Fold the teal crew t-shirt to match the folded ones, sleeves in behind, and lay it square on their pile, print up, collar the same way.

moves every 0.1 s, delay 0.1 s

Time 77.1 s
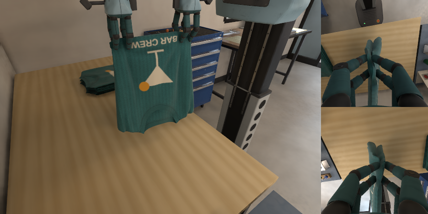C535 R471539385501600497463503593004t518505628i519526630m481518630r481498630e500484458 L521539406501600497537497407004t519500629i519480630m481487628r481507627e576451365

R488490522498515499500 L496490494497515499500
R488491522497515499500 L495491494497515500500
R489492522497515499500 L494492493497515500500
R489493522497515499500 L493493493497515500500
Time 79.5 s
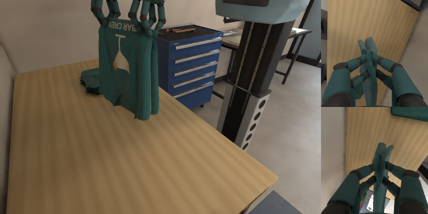C535 R448531425482596480565527571004t518505628i519525629m481518630r481499630e489479507 L489531388482597481435474428003t520500628i519480630m481487628r481506627e567461367

R499498510498512502500 L483499494497512504500
R500498508498511502500 L485499495498511503500
R500498507499509502500 L488499496498509503500
R501499505499508502500 L489499496498508503500
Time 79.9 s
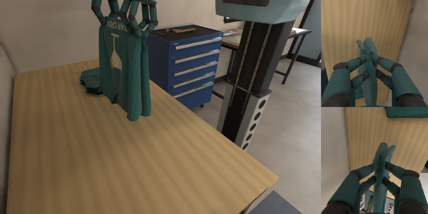C535 R447530428477595480574531560004t518505628i519525629m481518630r481499630e490478510 L482531386477595481427470439003t520500628i519480630m481487628r481506627e565463368

R501499505499507502500 L491499496499507503500
R502499504499506502500 L492499497499506502500
R502499503499505502500 L495499497499505502500
R502499502499504501500 L497499498
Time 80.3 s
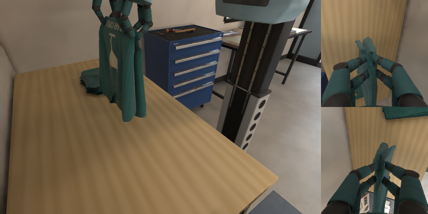C535 R447530430472594481578533553004t518505628i519525629m481518630r481499630e490478512 L478531385472594482422467447003t520500628i519480630m481487628r481506627e564465368

L500499499
L501499500500501501500
L502499500
hold
hold
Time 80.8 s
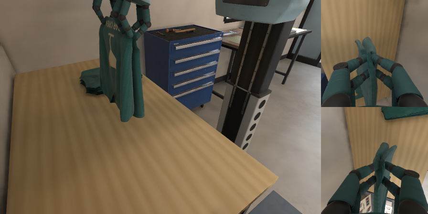C535 R447530431471594481579534551004t518505628i519525629m481518630r481499630e491478513 L477531385471594482421466449003t520500628i519480630m481487628r481506627e564465368

hold
hold
R502498499 L503499499
hold
hold
L503499499
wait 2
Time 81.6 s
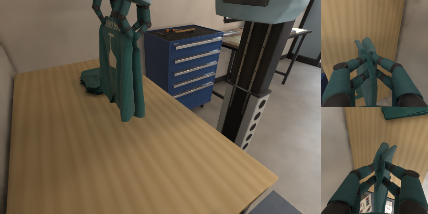C535 R447530431472594481579534551004t518505628i519525629m481518630r481499630e491478512 L477531385471594482421466449003t520500628i519480630m481487628r481506627e564465368

hold
B500499500
B500494500
R502499500 B500487500
B500480500
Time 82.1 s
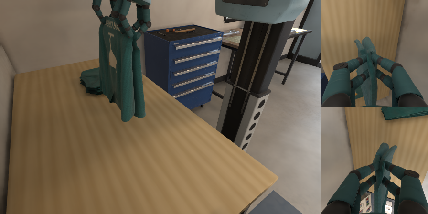C535 R446530431471594482579534551004t518505628i519525629m481518630r481499630e490478513 L476530385471594482421466449003t520500628i519480630m481487628r481506627e564465369

B500474500
B500468500
B500462500
B500457500
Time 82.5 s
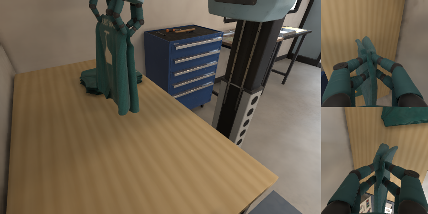C535 R439530442471594482579534551004t518505628i519525629m481518630r481499630e484478522 L470531396471594482421466449003t520500628i519480630m481487628r481506627e558465378

B500453500
B500449501
B500446501
B500443500
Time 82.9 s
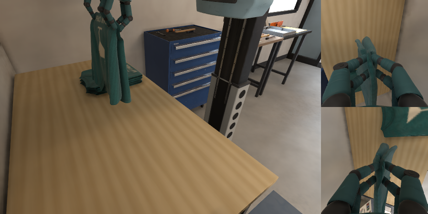C535 R428530459471594481579534551004t518505628i519525629m481518630r481499630e473478539 L458531413471594482422466448003t520500628i519480630m481487628r481506627e547465395

B500441500
B500440500
B500440500
B500441501
